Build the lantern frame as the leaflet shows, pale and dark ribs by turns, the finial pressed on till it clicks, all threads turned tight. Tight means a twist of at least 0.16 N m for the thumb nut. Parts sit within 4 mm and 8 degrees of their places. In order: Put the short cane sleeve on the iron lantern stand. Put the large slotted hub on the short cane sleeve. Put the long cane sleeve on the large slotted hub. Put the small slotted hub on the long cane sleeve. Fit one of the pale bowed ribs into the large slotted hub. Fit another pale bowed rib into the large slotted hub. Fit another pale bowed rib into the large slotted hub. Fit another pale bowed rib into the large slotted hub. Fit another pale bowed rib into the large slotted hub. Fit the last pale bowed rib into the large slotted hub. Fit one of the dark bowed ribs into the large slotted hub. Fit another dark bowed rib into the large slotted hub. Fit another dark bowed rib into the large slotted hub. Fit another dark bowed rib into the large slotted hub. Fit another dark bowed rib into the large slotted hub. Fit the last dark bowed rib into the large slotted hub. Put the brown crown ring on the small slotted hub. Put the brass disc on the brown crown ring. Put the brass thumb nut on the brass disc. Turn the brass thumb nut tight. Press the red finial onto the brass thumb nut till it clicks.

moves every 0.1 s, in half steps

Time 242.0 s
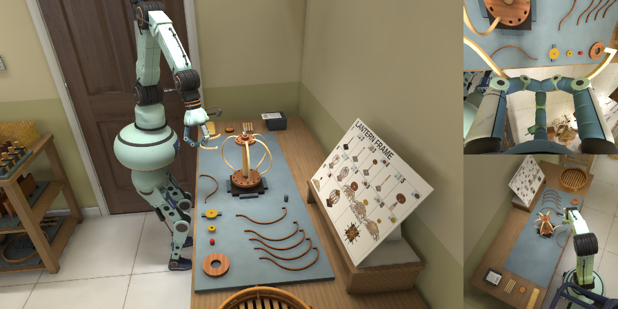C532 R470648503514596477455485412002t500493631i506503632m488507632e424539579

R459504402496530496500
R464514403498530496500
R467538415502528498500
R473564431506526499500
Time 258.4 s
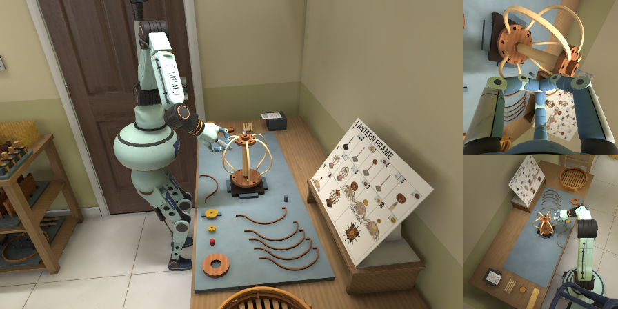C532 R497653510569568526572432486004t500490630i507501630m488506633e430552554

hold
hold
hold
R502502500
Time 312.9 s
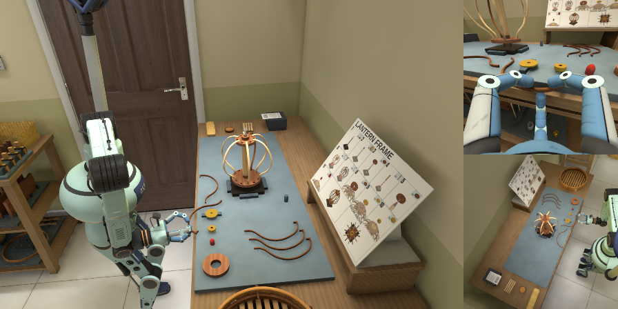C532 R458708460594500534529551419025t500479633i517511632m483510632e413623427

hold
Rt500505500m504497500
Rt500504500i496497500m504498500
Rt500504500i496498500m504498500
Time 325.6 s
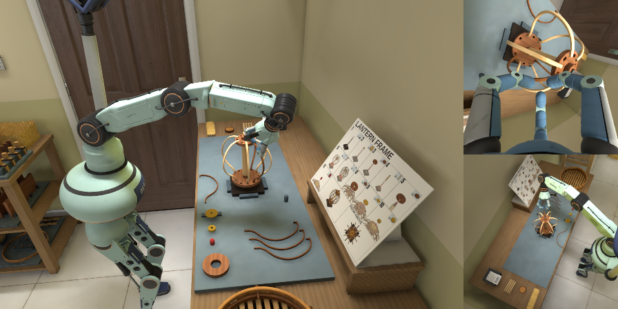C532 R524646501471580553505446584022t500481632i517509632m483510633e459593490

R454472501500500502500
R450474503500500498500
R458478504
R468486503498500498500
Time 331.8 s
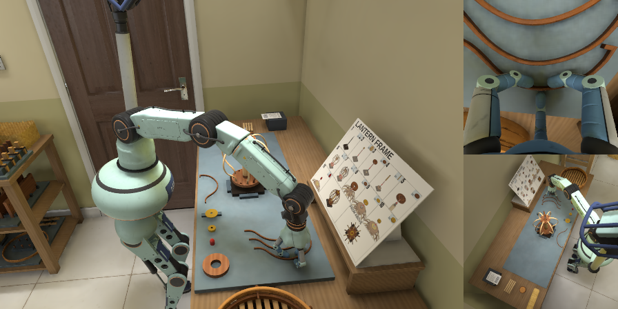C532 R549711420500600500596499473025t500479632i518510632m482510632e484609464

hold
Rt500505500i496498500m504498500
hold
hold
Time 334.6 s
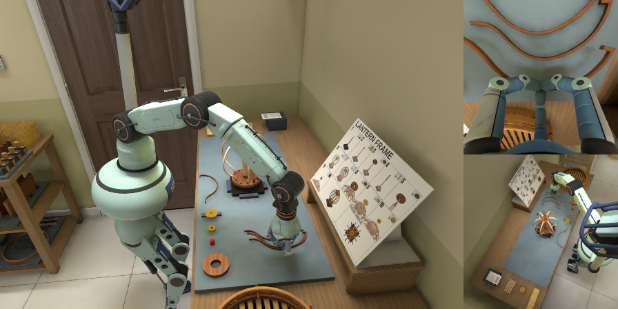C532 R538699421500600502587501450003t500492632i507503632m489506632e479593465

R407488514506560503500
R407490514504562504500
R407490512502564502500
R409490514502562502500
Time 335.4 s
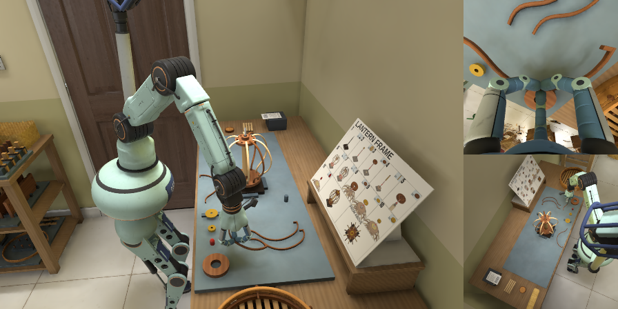C532 R498695427503600504510504401003t500492632i507503632m489506632e461566466

R413494511498562500500
R417500511498562500500
R421508510498562502500
R425518510498562502500
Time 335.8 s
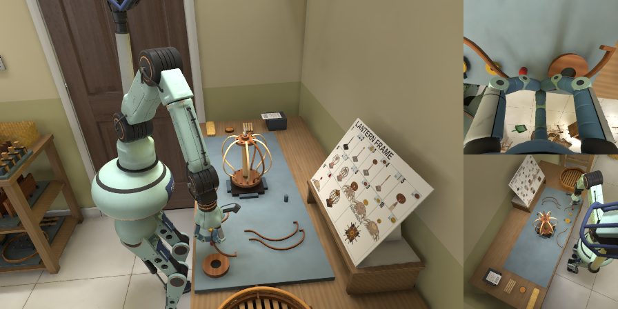C532 R481696429504600501464502407003t500492632i507503632m489506632e453559467

R427526512498562504500
R431536511500562504500
R437542511500556504500
R453538509498544504500
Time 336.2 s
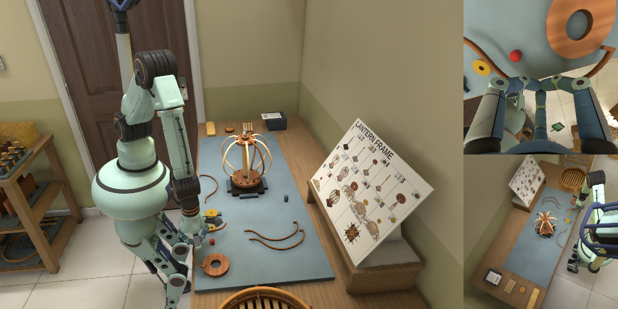C532 R466704431502600500427501431003t500492632i507503632m489506632e450560463

R469530507498530504500m508495495
R482518504500516502500
R492508501500508502500
hold
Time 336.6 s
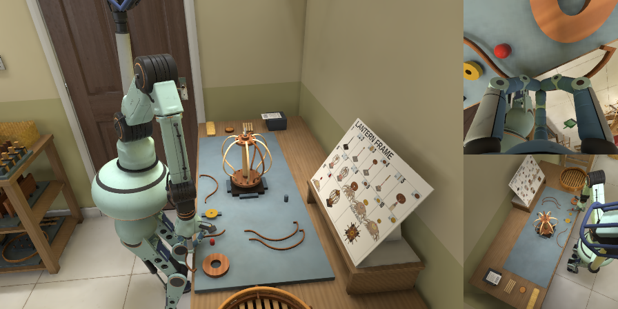C532 R463707432500600499420500440003t500492632i507503632m489506632e450562460

hold
hold
R498504502500498498500
R498508502500498496500
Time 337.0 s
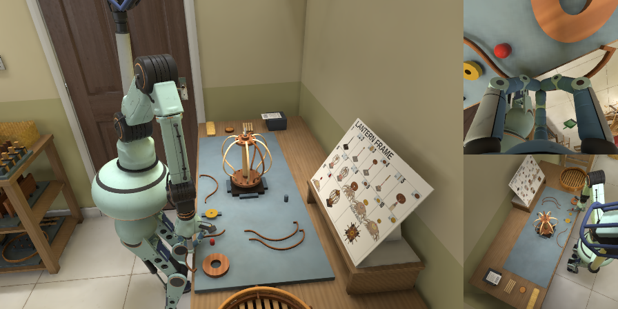C532 R463708432501600499420500440003t500492632i507503632m489506632e450563460

R498512502499498494500
R498514500499498494500
R498514498
R498512498498498498500
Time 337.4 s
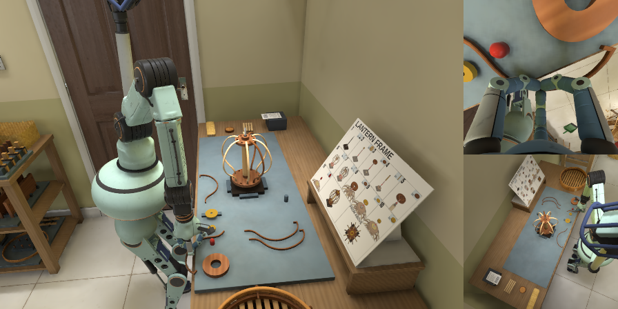C532 R462710432504600499421502439003t500492632i507503632m489506632e450564458

R500508500
R500502502500500500500t500505497i493497495m506496496
Rt500501499i498499498m502499499
R500502500t500499500i501500500m499500500
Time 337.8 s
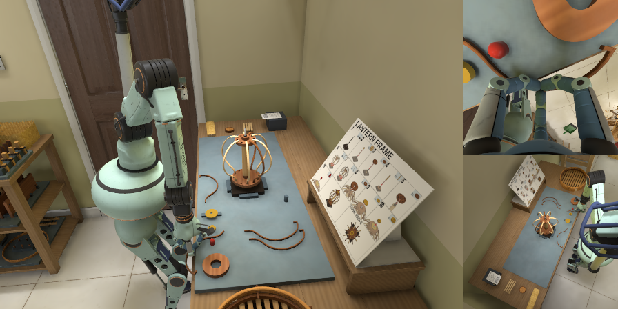C532 R462711432504600498421502439004t500492632i507503632m489507632e451565458

Rt500496500i503502500m497502500
Rt500494500i505503500m496502500
Rt500489500i510507500m491505499
Rt500488501m493504500
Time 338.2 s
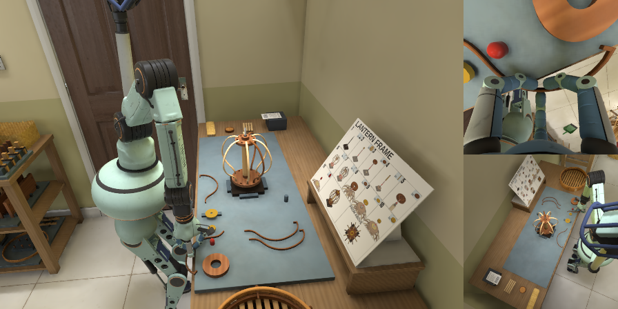C532 R462711432504600498421502439018t500484631i514507632m483510632e451565457

Rt500489501m498502500
Rt500492501
Rm502499500
hold
Rt500499501
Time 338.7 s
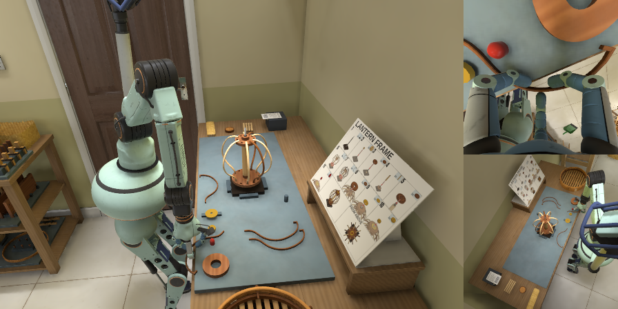C532 R462711432504600498421502439028t500476632i518510632m482511632e451565458

Rt500500502
Rt500501502
Rt500502502
R500498500
R498486500t500502501
R498472498504498500500t500502500
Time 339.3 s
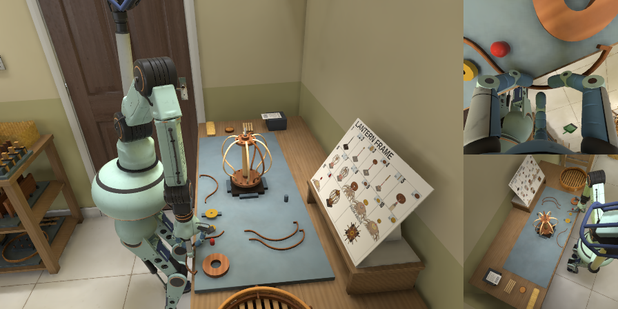C532 R462710432504600498421502439027t500478634i518510632m482510632e450564458

R493466489515490492500
R488470477528482483500t500501499
R485478469537478472500t500501499
R484486467538478462500
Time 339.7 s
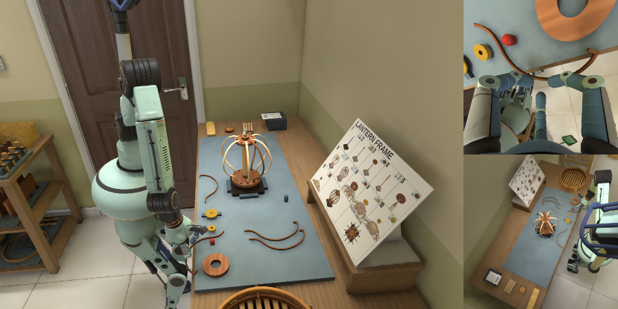C532 R460703428518596522432528432025t500479633i518511632m482510632e441563453

R484490467531480452500
R485492471525482447500
R485494473520486442500
R487496475514490440500
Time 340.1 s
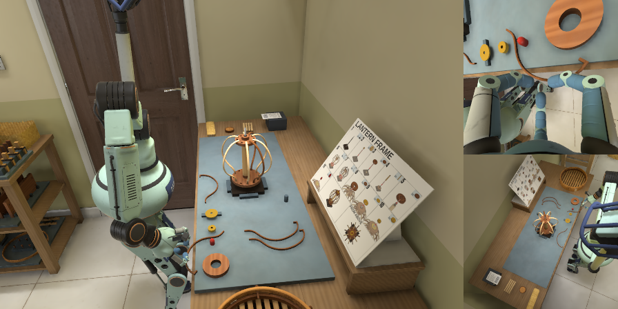C532 R458701422549577541459562433025t500480633i518511632m482510632e428573439

R488496477508492439500
R488496481503494437500
R488496481497498438500
R488498483493502438500
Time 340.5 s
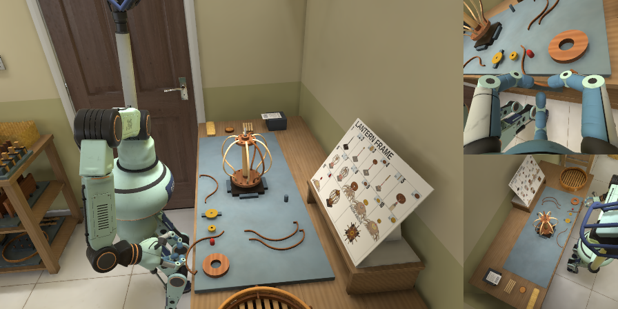C532 R456698418576548544494573432025t500480633i518511632m482510632e415588428

R490500483489504439500
R490500483486506439500
R490498485484508443500
R493498489483510450500
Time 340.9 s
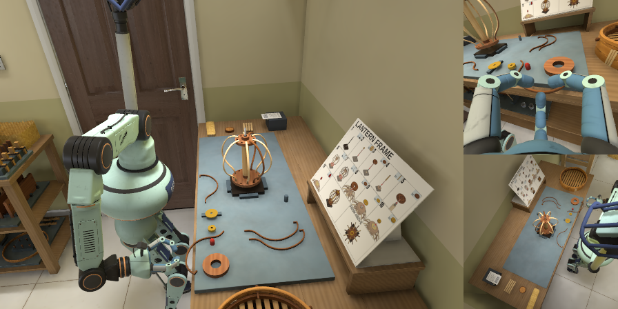C532 R454697414592515537520562424025t500480633i518511632m482510632e406604422

R495500490484508460500
R495500492487506471500
R498500496494504483500
R500500500497502492500
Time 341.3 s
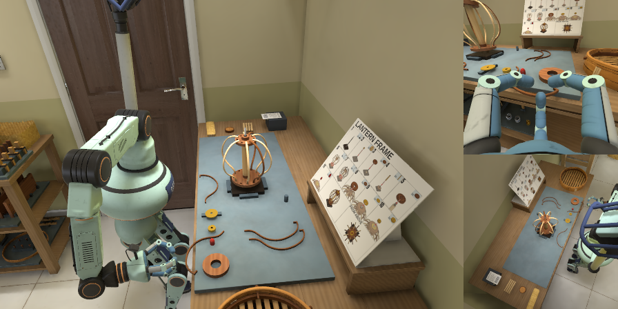C532 R454696413594501533528552419025t500480633i518511632m482510632e403614420

hold
hold
hold
R500518500
R502536500
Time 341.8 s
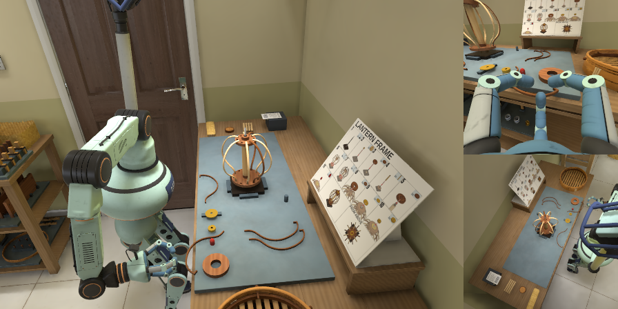C532 R454697413594500533528551419025t500480633i518511632m482510632e403615420

R504548502
R510550503
R521538508
R527522511500500500500
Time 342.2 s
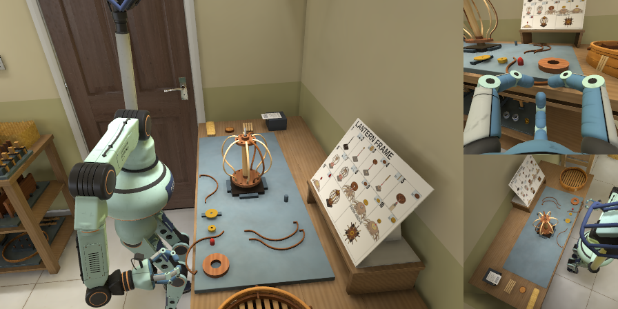C532 R456707414594500533529551419025t500480633i518511632m482510632e405624419

R529508511
R527502509
R517500506
hold
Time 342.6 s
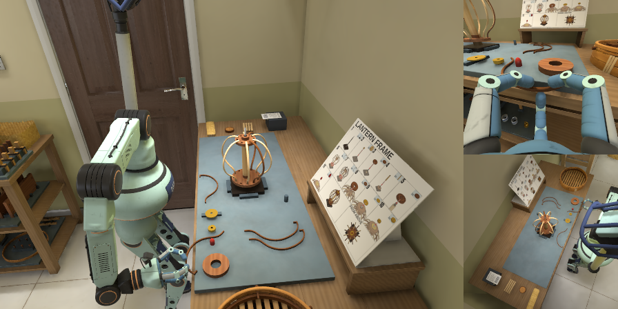C532 R462708416594500533529551419025t500480633i518511632m482510632e409625419

R502500500
hold
hold
hold
Rt500505500i496498500m504498500
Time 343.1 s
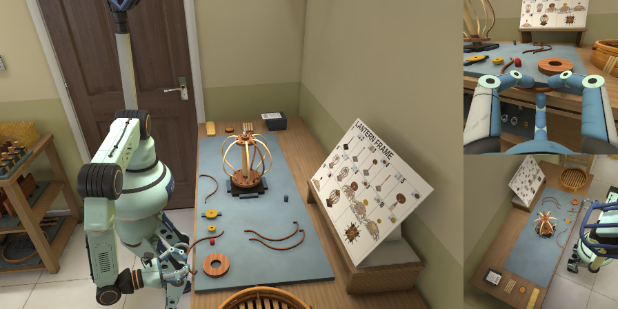C532 R462708416594500533528551419025t500480633i518511632m482510632e409625419

hold
Ri496498500m504498500
Rt500504500i496497500m504498500
Rt500504500i496497500m504498500
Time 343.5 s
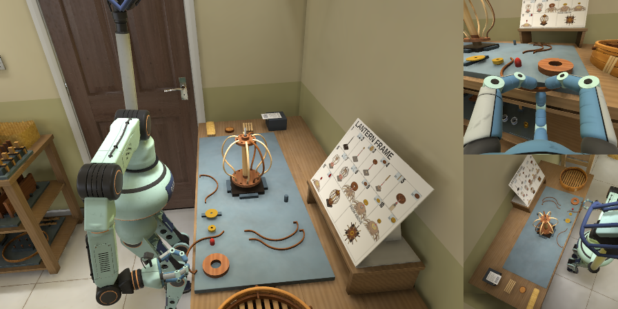C532 R462708416594500533528551419014t500486633i514508633m487508632e409625419

Rt500504500i496497500m504497500
Rt500499500i495498500m499500500
Ri495498500
Ri495498499
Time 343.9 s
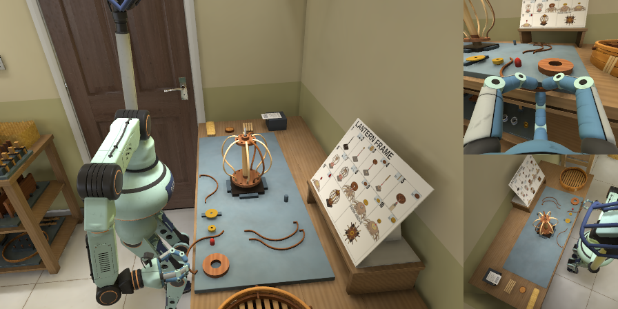C532 R462708416594500533528551419011t500486633i510505633m486508633e409625419

Rt500501500i499500499m502499499
Rt500503499i497499498m505498498
Ri498499498
hold
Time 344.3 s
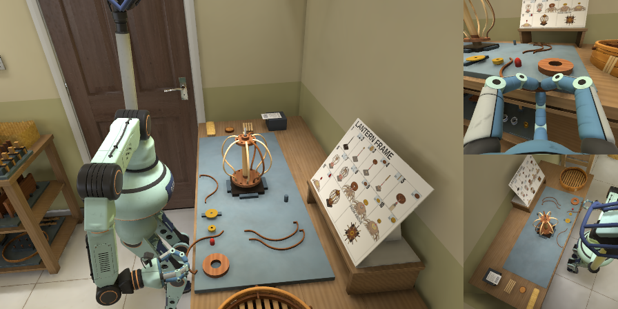C532 R462708416594500533528551419009t500488632i509504632m487507633e409625419

hold
hold
Rm503498498
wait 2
Rt500503498i495499497m506497496
Rt500505496i492498494m509495494
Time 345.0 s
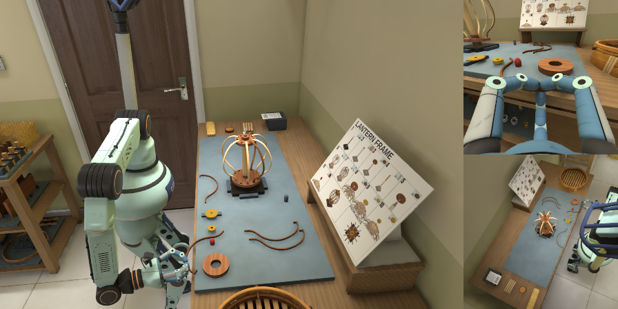C532 R462708416594500533528551419007t500489632i508503632m487507632e409625419

Ri492497494
Rt500505497i492498495m510494493
Rt500504499
hold
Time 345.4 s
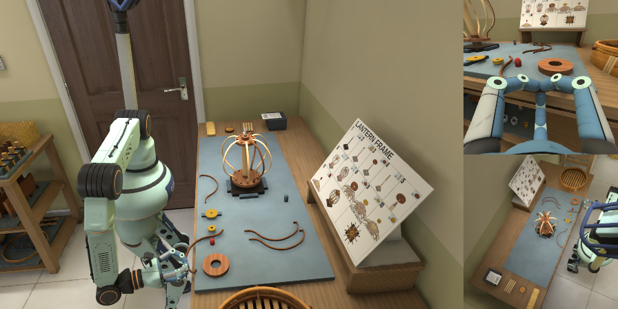C532 R462708416594500533528551419005t500490631i507502631m488507632e409625419

R500498500i492499496
R500488500t500503498m510495494
R504474502
R512456503498498500500
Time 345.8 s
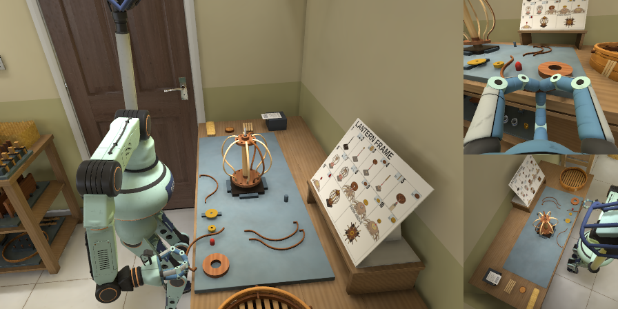C532 R462705416594500533528551419004t500491631i507502631m488507632e410622420

R523438504496496498500
R527420511489490495500
R526408519479484494500i493501497m510494493
R523402526473478491500
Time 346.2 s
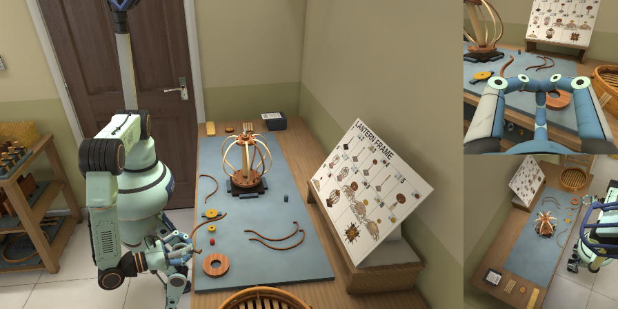C532 R467689418592501539535543417004t500491631i507502631m488507632e415606422

R521398530469472489500
R523398530465472490500
R525398529463470488500
R523398530460468486500
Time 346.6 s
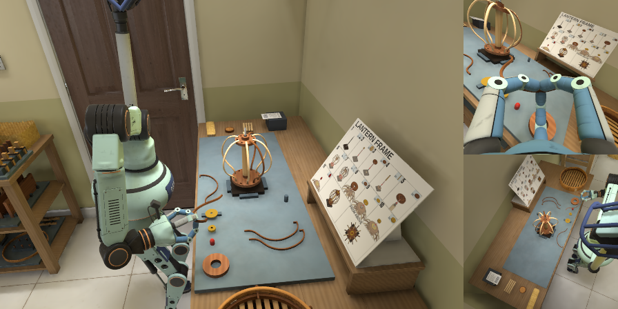C532 R473665426581508558557514419004t500491631i507502631m488507632e422585430

R523398530460468486500
R523398530458468484500
R523396530456466485500
R523396530454466483500
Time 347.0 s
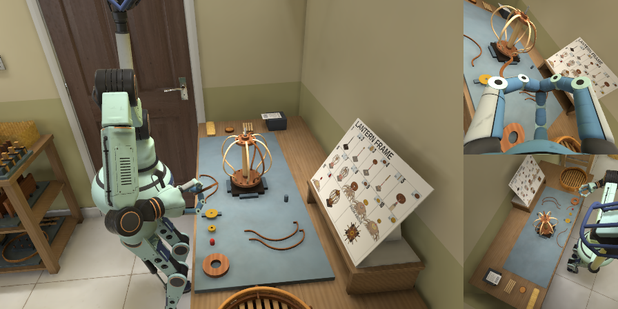C532 R477643433567521571574482436004t500491631i507502631m488507632e427566444

R525396529452464483500i493502497m510493492
R525398529452464483500
R523400532452464483500
R523400530452462481500
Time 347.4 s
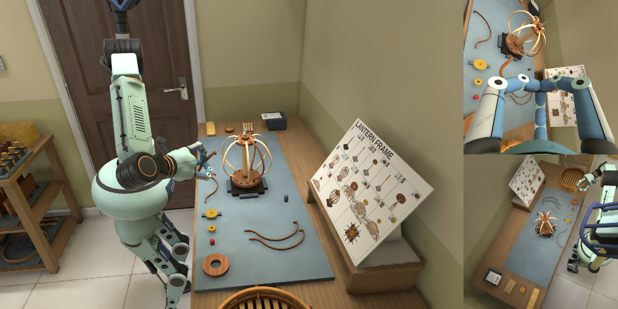C532 R481624439552539576583457465004t500491631i507502631m487507632e430551462

R525404531454462481500
R530412537456460483500
R535422545458456482500
R542438556464450484500
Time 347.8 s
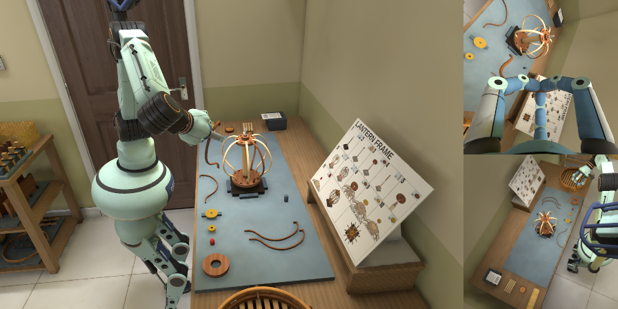C532 R488603449533561572578439515004t500491631i507502631m487507632e431543478

R549452567468448485500
R554470577474444487500
R552484577483446490500
R533494549491466495500i493498495m510495494
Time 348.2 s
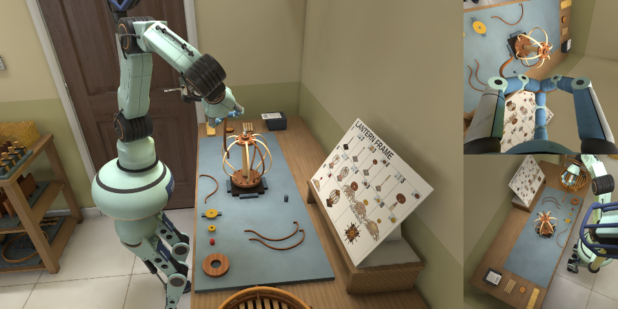C532 R498598464511571570559439553004t500491631i507502631m487507632e436541487

R512498517
hold
hold
hold
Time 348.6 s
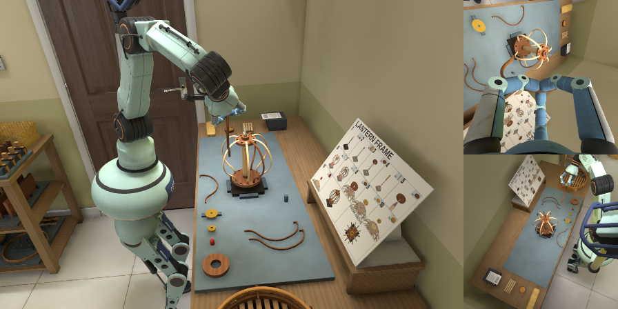C532 R499598465510571570558439554004t500491631i507502630m488507632e437541487

hold
R528500537493474495500
R554500575487448489500
R566500594485438488500
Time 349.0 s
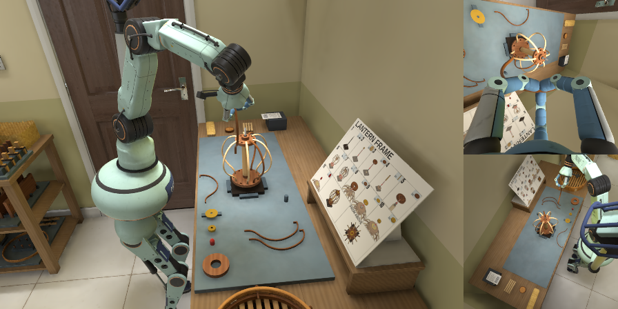C532 R506598475496575566539441570004t500491631i507502630m488507632e441542490

R564498592487440487500
R562498590488440485500
R562498588488442485500
R562498590490444483500
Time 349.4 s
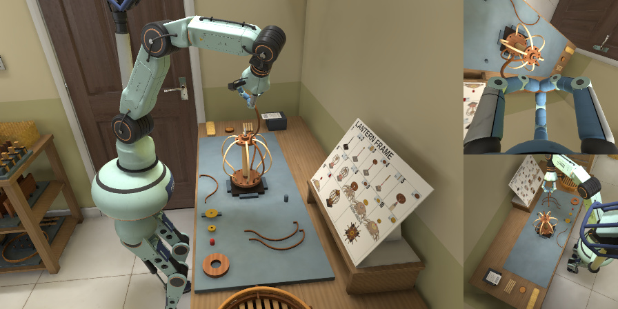C532 R519598495477583552497446584004t500491631i507502630m488507632e451545496

R564500594490444481500
R564506590490444483500i493500496m509493493
R561516584490446485500
R554540575493448491500
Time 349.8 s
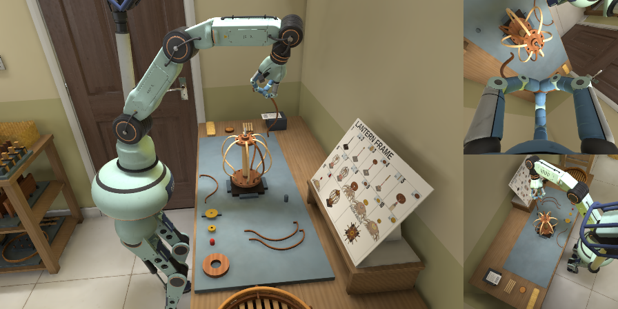C532 R532600514469589534456455578004t500490631i507502630m487506632e464552505

R543566562494450499500
R527588541495456509500
R512600521496466517500
R507608507496470519500
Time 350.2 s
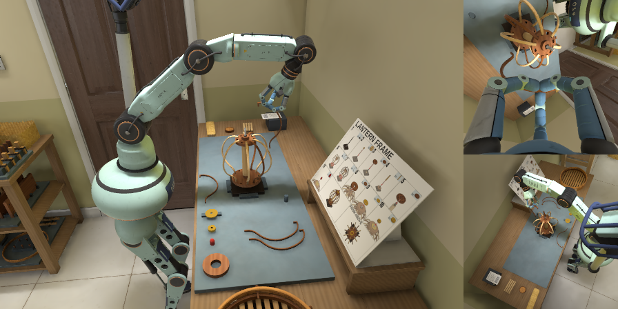C532 R536620521454587519438453563004t500490631i507502630m487506632e477564511

R504608502496472519500
R504606502496474519500
R504596504496476519500
R502572502497480512500
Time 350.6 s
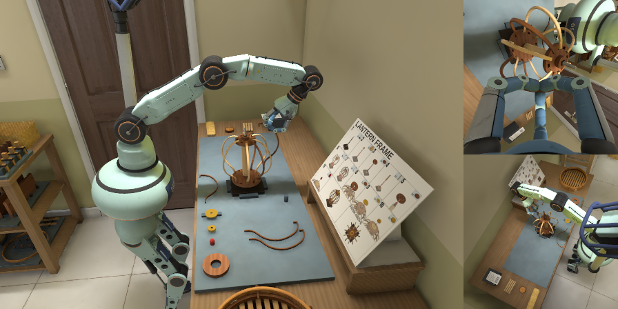C532 R537642521439579506434446552004t500490631i507502630m487506632e487579515

R500548502499486508500
R500526500
R500512500
hold
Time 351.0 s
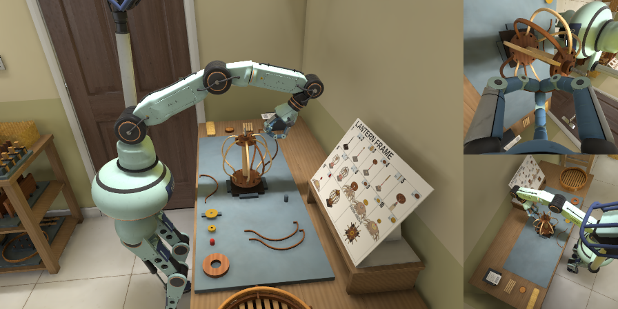C532 R537647521437578503433444549004t500490631i507502630m487506632e490584516

R500500500500498500500
hold
hold
hold
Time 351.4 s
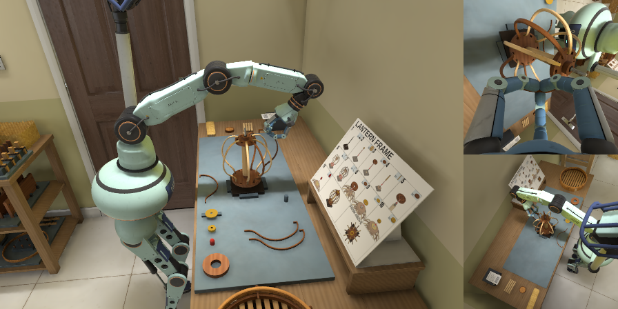C532 R537647521437578502433444549004t500490631i507502630m487506632e490584517

R488506501502498498500
R476514503506494497500
R474518503506494497500
R480518504506496495500
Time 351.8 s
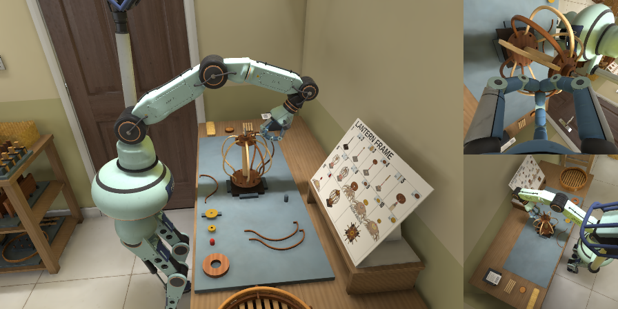C532 R532650522438579503430444545004t500490631i507502630m487506632e487579517

R488512503i493500497m511494492
R494506501
R500502500500498500500
hold
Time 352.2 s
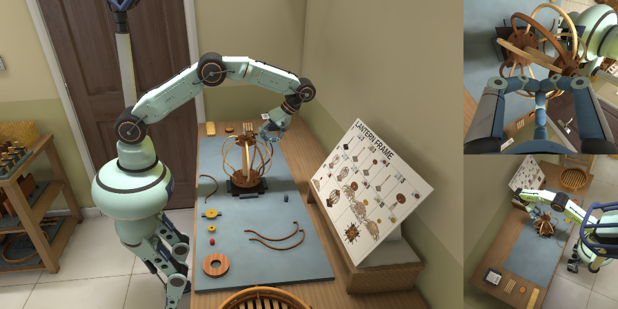C532 R531651522439579503429444543004t500490631i507502631m487506632e486577517

R500500500500500500500
hold
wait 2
R500500502498500502500
R500502502496498502500
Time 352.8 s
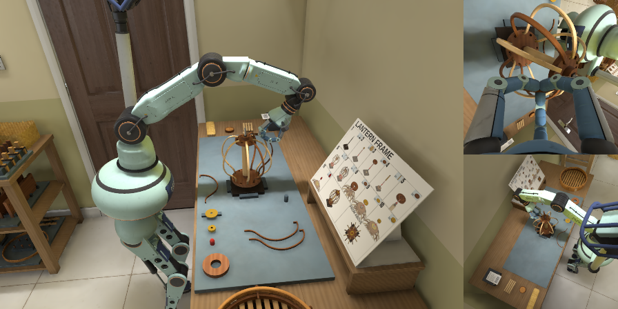C532 R531651522439579503429444543004t500490631i507502631m487506632e486577517

hold
hold
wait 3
R500502500
R500504500
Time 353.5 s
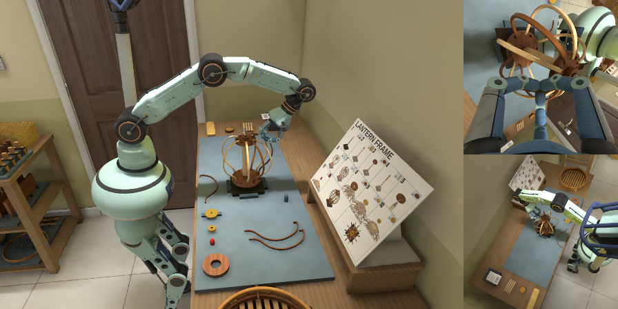C532 R531651522438579501429444543004t500490631i507502631m487506632e486577517

R500506500
R500508500
R500508500
hold
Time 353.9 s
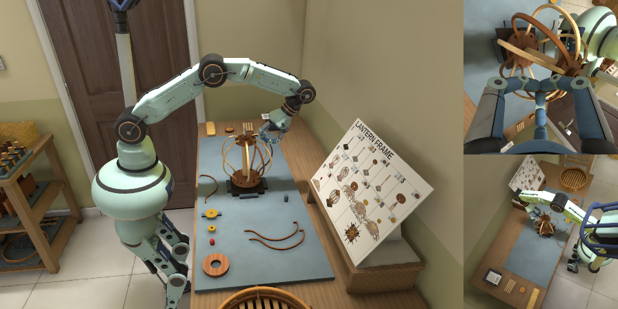C532 R531653522438579501429444543004t500490631i507502631m487507632e487578517

R500502500
hold
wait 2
R500502500
R500504502
